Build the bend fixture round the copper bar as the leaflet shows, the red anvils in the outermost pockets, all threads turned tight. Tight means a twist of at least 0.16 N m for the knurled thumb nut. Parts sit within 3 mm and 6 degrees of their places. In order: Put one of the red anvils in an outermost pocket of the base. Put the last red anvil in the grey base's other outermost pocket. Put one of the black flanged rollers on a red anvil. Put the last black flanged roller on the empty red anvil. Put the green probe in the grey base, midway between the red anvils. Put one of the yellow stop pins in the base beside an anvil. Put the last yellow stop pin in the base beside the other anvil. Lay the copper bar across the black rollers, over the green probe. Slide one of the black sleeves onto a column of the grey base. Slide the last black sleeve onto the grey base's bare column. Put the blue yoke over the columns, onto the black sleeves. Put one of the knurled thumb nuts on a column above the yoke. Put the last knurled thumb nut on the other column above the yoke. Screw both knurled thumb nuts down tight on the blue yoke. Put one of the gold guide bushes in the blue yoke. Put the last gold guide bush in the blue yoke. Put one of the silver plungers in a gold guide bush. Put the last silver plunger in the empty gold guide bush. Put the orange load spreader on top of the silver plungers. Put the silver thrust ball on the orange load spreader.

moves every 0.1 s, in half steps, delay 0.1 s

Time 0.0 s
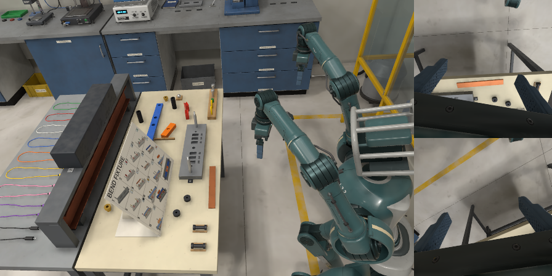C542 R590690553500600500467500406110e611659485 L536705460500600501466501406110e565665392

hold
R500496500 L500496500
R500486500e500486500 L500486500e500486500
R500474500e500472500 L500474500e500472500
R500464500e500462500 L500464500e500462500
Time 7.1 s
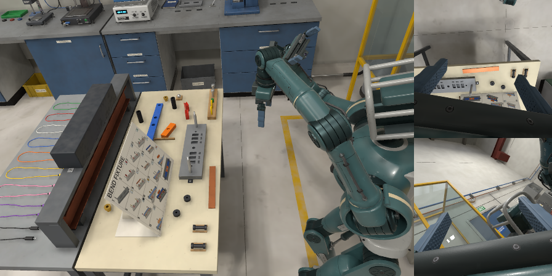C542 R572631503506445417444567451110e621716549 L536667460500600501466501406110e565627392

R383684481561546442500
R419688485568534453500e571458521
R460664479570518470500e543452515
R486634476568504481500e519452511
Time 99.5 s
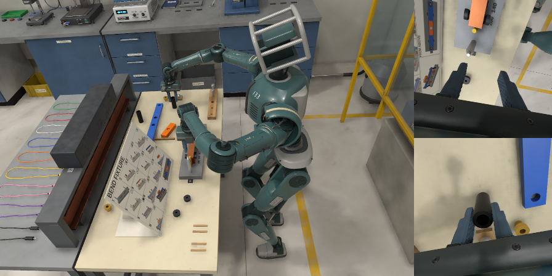C542 R425759625498600498400498507027e500692636 L465730481499600500600501494051e501672414

R537448443e523462522 L512466398
R547444428 L512470401
R551448420 L512476408
R552450419500500497500 L508490431
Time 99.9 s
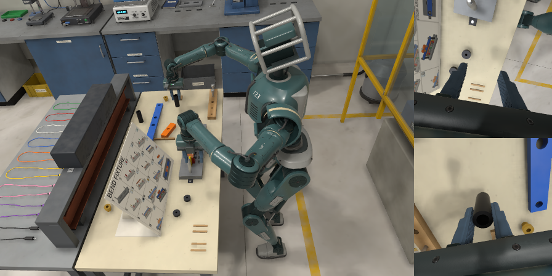C542 R435747610498600498400498506027e505684640 L468723459499600500600501494051e516677402

R551450420 L503504459
R552450419 L500508482
R552448419 L499504494
R552448419
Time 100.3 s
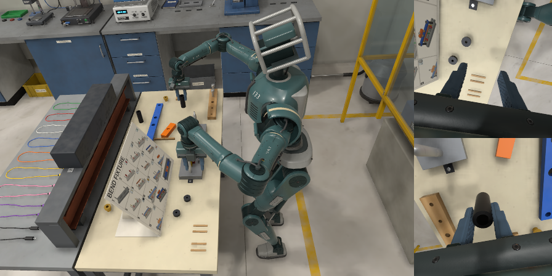C542 R447736592499600499400499506027e506679640 L468724453499600500600501494051e520679399

R551450417e491468482
R551454417e488466477 L500500500500502500500
R548460423e486470476
R536478441
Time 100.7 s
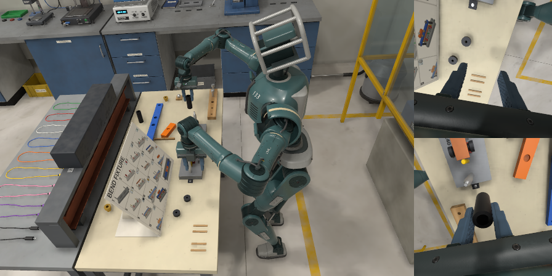C542 R458726575499600499400499506027e504672636 L468724453499600500600501493051e520679399

R522496464
R511504483
hold
hold
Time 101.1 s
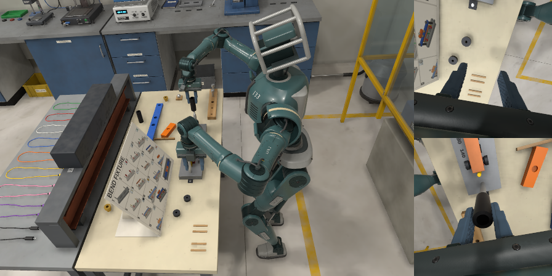C542 R461726570499600498400500506027e502671634 L468724453499600500600501493051e520679399

hold
R500506500
R500514500500502500500
R500516500
R500514500
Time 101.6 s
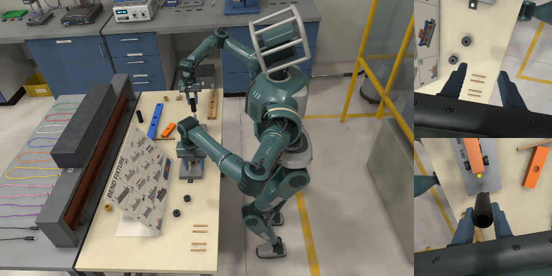C542 R461728570499600498400500507027e502672634 L468724453499600500600501493051e520679399

R500516500
R500522500
R500530500
R500538500
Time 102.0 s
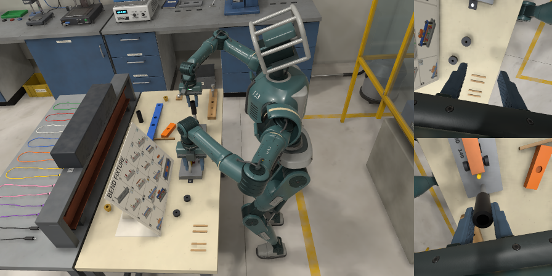C542 R461733570499600498400500507027e502675634 L468724453499600500600501493051e520679399

R500544500
R500544500
R502544501
R502544501
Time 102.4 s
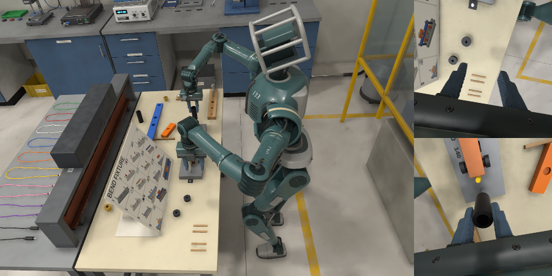C542 R461743570499600498400500507027e501679634 L468724453499600500600501493051e520679399

R500544500e496514499
R500542500e494510495
R500538500
R500530500
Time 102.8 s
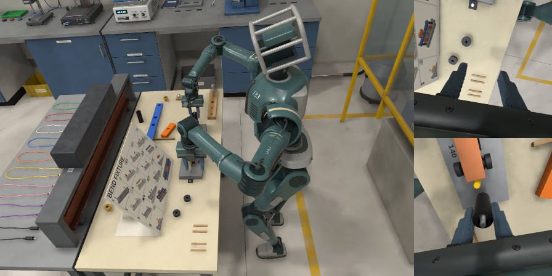C542 R461752570499600498400500507027e499682634 L468724453499600500600501493051e520679399

R500520500
R500514500
hold
hold
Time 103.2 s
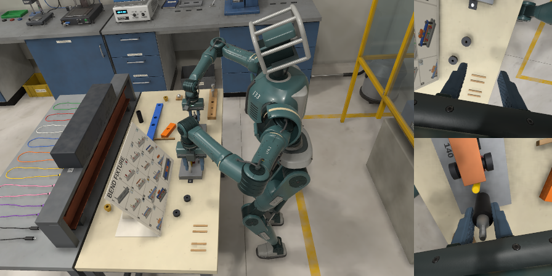C542 R461756570499600498400500507027e499684634 L468724453499600500600501493051e520679399

R500502500500498500515
hold
hold
hold
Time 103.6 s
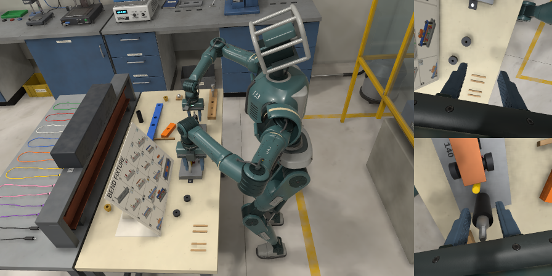C542 R461756570499600498400499506042e499684634 L468724453499600500600501493051e520679399

R501496498
R501484498
R500470500
R499458502
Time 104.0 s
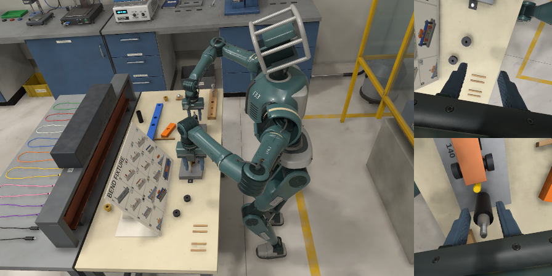C542 R461752570499600498400499506042e499683634 L468724453499600500600501493051e520679399

R500450500
R500448500
R497448503500502500506
R480452517
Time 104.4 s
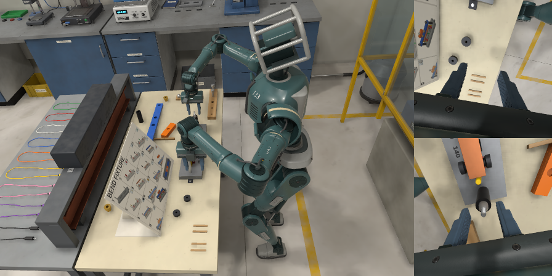C542 R461741570499600498400499507047e501678635 L468724453499600500600501493051e520679399

R465460536
R445474556
R433486571
R427496578e502500501
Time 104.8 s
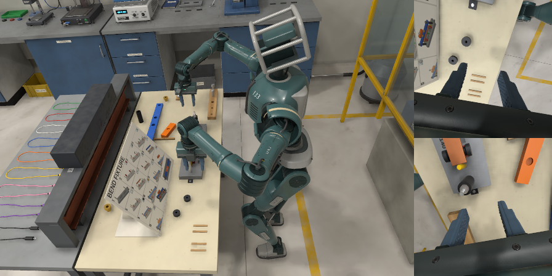C542 R450735581499600498400499507048e503678636 L468724453499600500600501493051e520679399

R426500576
R426500576502498501500
R426502576
R425502578
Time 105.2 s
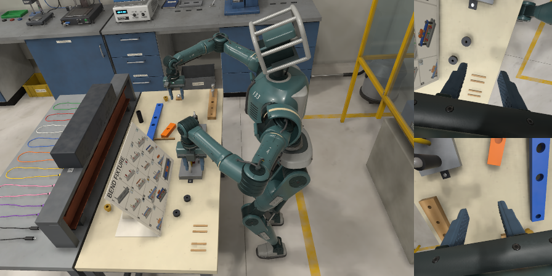C542 R433735598499600498400499506048e501679634 L468724453499600500600501493051e520679399

R426504576
R430514572
R435524566
R457532542
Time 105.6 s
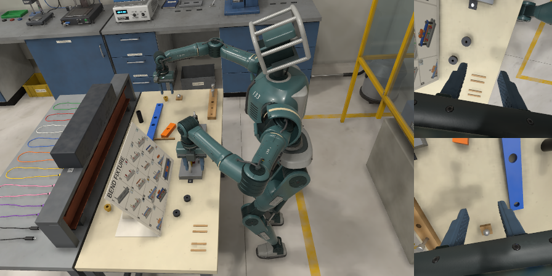C542 R418738615500600498400500506048e493683626 L468724453499600500600501493051e520679399

R479532519
R493520505
hold
R500502500
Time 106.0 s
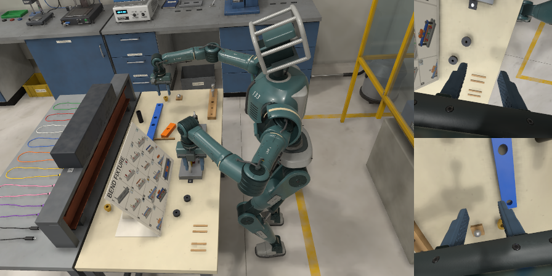C542 R416742617499600498400499506048e491686623 L468724453499600500600501493051e520679399

hold
B501500500
B507504500
L500500500 B518511500
B531518500
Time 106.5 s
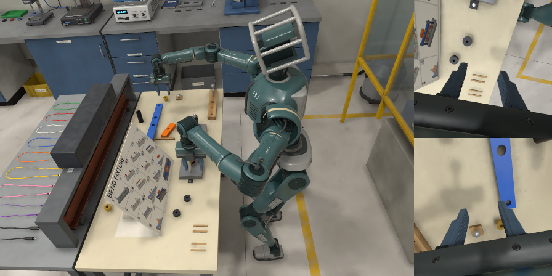C542 R413742616499600498400499507048e488686622 L465723452499600500600501493051e516679398

B542523501
B548527501
B550529501
B547527500
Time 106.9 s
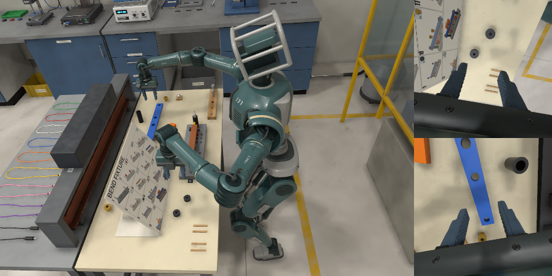C542 R391742605499600498400499506048e467686611 L444724441499600500600501493051e496679387

B541524500
B533519500
R502498501 B521512501
B508504501
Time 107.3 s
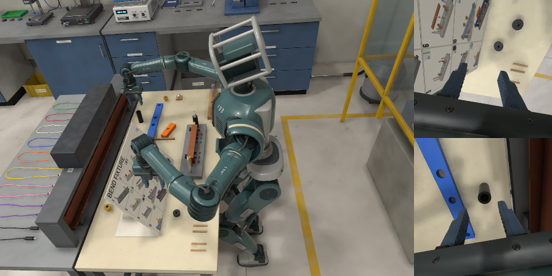C542 R375743596499600499400499506048e451686603 L428724433500600500600500494051e481679379

hold
hold
hold
hold
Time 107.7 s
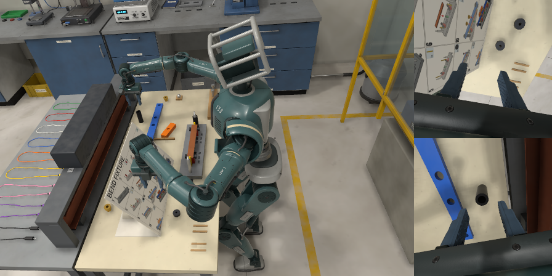C542 R376742597499600498400499506048e451686603 L429724433499600500600501494051e481679380

hold
hold
hold
hold
R500508500
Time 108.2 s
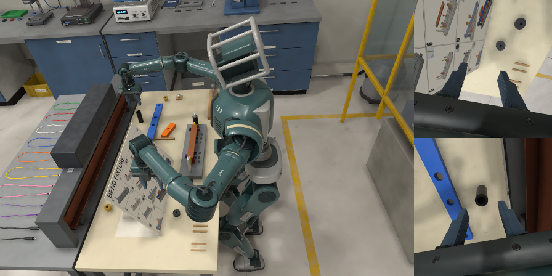C542 R376742597499600498400499506048e451686603 L429724433499600500600501494051e481679379

R502518501
R503532503
R505542504
R506550505
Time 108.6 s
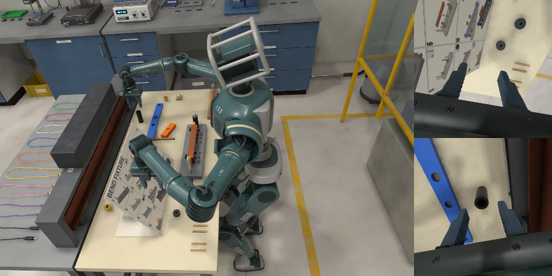C542 R376749597499600498400499506048e452689604 L429724433499600500600501494051e481679379

R505552504
R502550501
R500542500
R500530500
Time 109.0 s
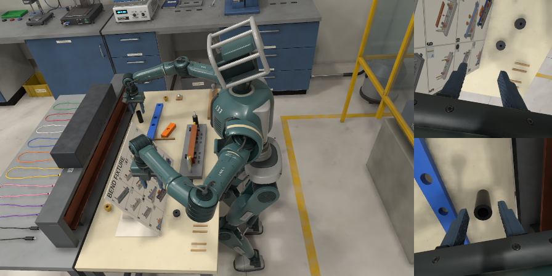C542 R377759598499600498400499506048e452694604 L429724433499600500600501494051e481679379

R500520500
R500510500
hold
R500500500
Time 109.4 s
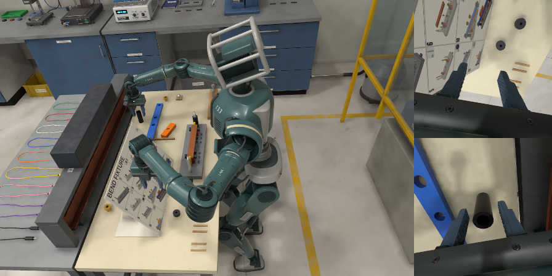C542 R377762598499600498400499506048e451695604 L429724433499600500600501494051e481679379

R500500500500500500460
R500500500500500500460
R500500500500500500460
R500500500500500500465
hold
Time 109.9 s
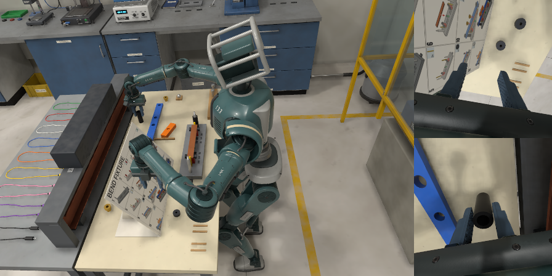C542 R377762598499600498400499506027e451695604 L429724433499600500600501494051e481679379

hold
R500496500
R500482500
R503464497
R511438483
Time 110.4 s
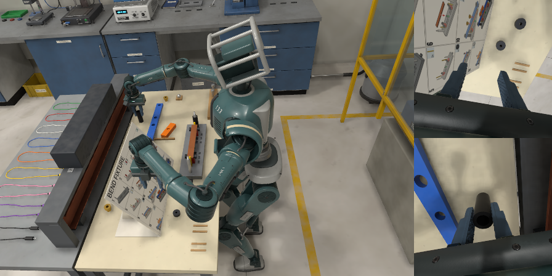C542 R377760598499600498400499506026e452693605 L429724433499600500600501494051e481679379

R523420470
R538428448
R550448430
R559466419
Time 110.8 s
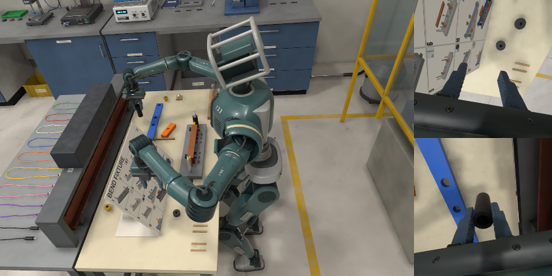C542 R383745589498600499400499506026e457685611 L429724433499600500600501494051e481679379

R563478415
R563484412e510476506
R563484412e503480500
R562484413e498482493
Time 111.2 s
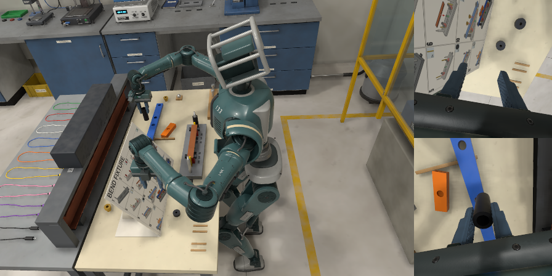C542 R397739570498600499400499506026e460680613 L429724433499600500600501494051e481679379

R562484413
R562482413
R563480412
R562482413
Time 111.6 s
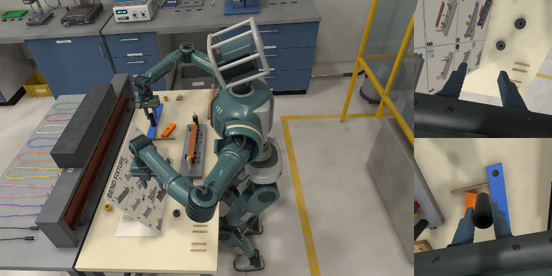C542 R411735551499600499400499506026e458676610 L429724433499600500600501494051e481679379

R562482413
R562482413
R562482413
R560482415e478472445
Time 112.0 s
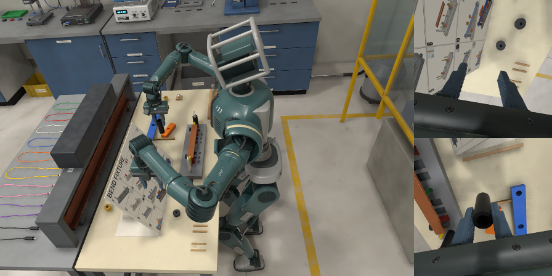C542 R425731532499600499400499506026e453672601 L429724433499600500600501494051e481679380

R560482415
R562482413
R562482413
R562482413
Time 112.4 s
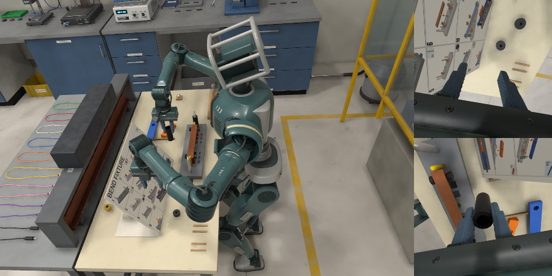C542 R439728513500600499400500506026e448666586 L429724433499600500600501494051e481679379

R560482412
R558486415
R555492421
R543502442e502488439
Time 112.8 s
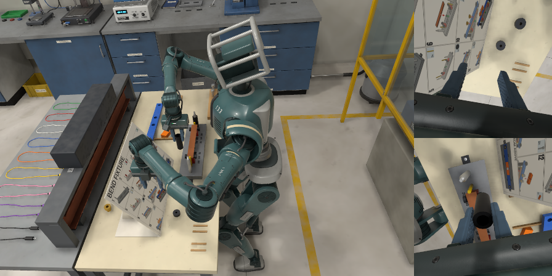C542 R452724494500600499400500506026e446663567 L429724433499600500600501494051e481679379

R525510466e502492463
R509510486
hold
hold
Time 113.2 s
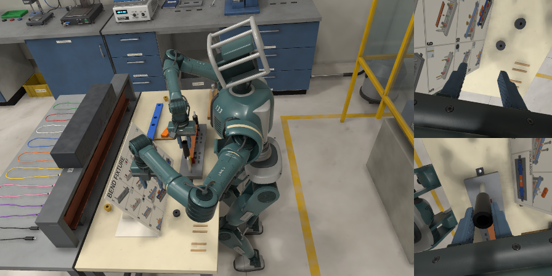C542 R457726487500600498400501506026e447662562 L429724433499600500600501494051e481679379

hold
R503506500
R503512500
R503514500
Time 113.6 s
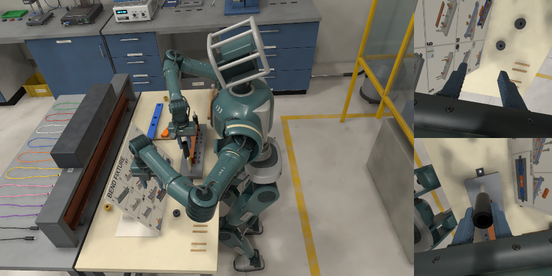C542 R457727487500600498400500506026e446662562 L429724433499600500600501494051e481679379

R501514498
R500518500
R500522500
R500530500
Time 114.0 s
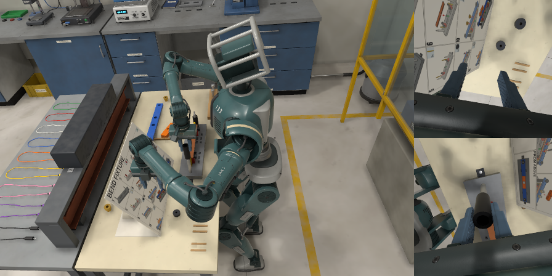C542 R458731487500600498400501506026e446664561 L429724433499600500600501494051e481679379

R500538500
R500544500
R502544501
R502544501
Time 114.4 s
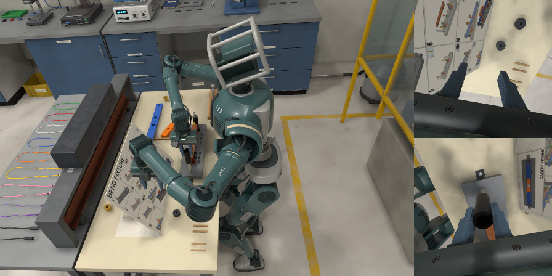C542 R458740487501600498400501506026e444668560 L429724433499600500600501494051e481679379

R500544500
R500544500
R500542500
R500536500
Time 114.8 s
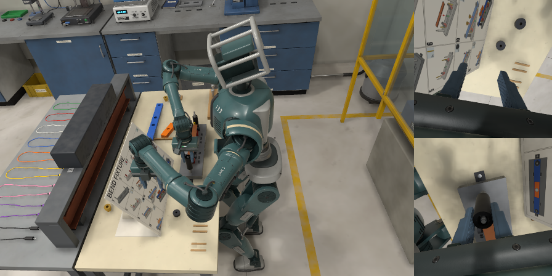C542 R458750487500600498400501506026e443673558 L429724433499600500600501494051e481679379

R500528500
R500520500
R500514500
R500506500502500501500
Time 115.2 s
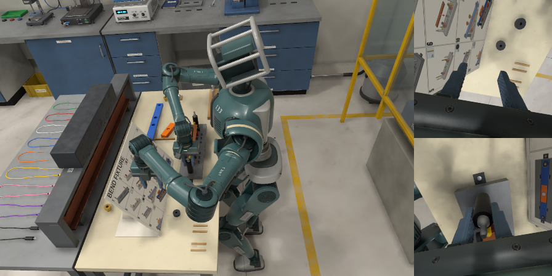C542 R458755487501600498400501506026e442676558 L429724433499600500600501494051e481679379

hold
R500500500
hold
L500502500
L507516501
L514536502
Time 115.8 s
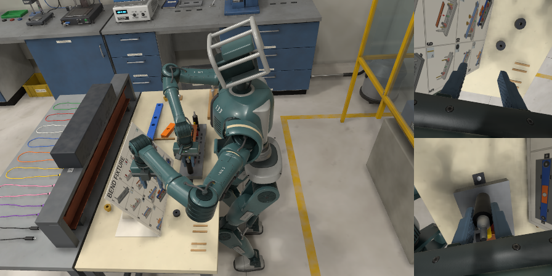C542 R458756487500600499400500506026e442676557 L429724433499600500600501494051e481680379

L524562502
L533586501
L538598501
L540600502
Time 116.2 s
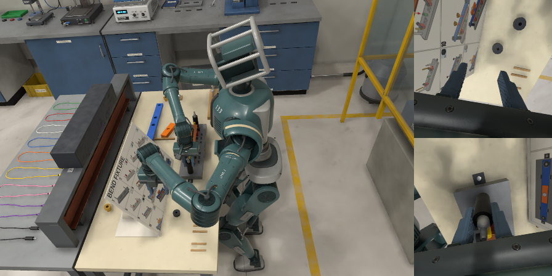C542 R458756487500600499400500506026e442676557 L435740434499600500600501494051e485686377

L539598504
R500500500500500500516 L533592504500498500500
L522572502
L513548500
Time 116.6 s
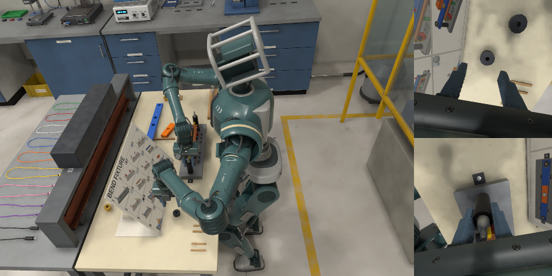C542 R458756487500600499400500506033e442676557 L443761434500600500600500494051e488691376

L506522499
hold
hold
R500498500
R500486500
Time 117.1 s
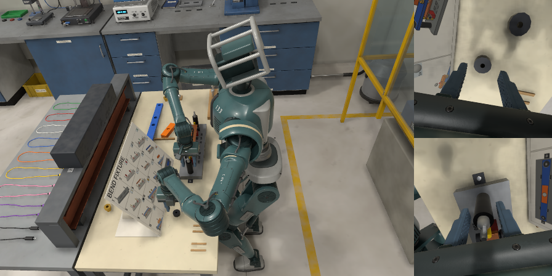C542 R458756487500600499400500506042e442676557 L444765434499600500600501494051e488692376

R500472500 L500500500
R500458500
R500452500
R500450500
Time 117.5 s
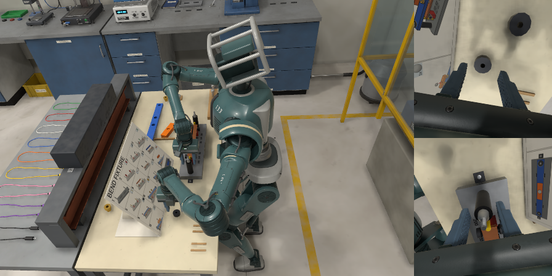C542 R458749487500600499400500506042e443672559 L444765434499600500600501494051e488692376

R499452502500500500518
R491462514
R483474530
R468492557498500499500
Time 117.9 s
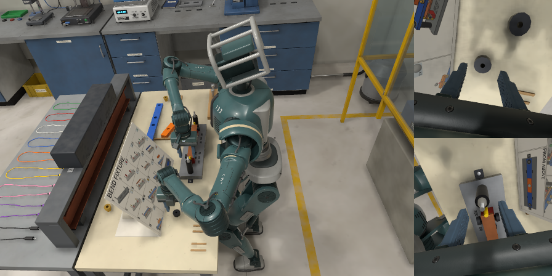C542 R456739489500600499400500506058e444668564 L444765434499600500600501494051e488692376

R457506576
R451516587e510510591
R453520588e515510588 Le497492500
R453520588500500500500e519516586
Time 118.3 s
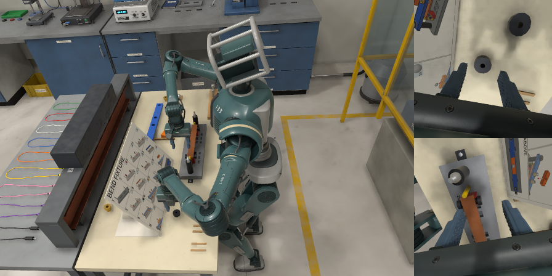C542 R447741506500600498400500506060e446670583 L444765434499600500600501494051e487691376

R451520590e525516583
R453520588500500500500
R451518587
R451518587500500500500
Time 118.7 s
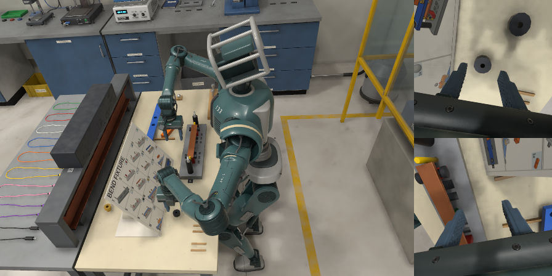C542 R436745526500600497400500506060e452674601 L444765434499600500600501494051e487691376

R450520588
R451520587
R450520588499500502500
R450518588
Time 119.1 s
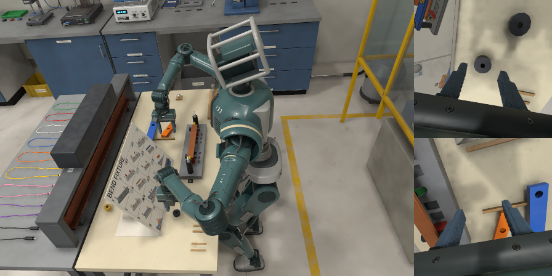C542 R424749545499600497400500506060e460679614 L444765434499600500600501494051e487691376

R451518587e529512534
R451520587500498500500e525512529
R450520586e520514522
R450520588500500500500e517512517
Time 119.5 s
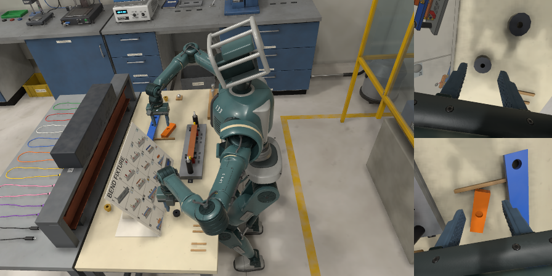C542 R413754565499600496400499505060e465683620 L444765434499600500600501494051e487691376

R451518587
R451522584499500502500
R456526575
R468526554
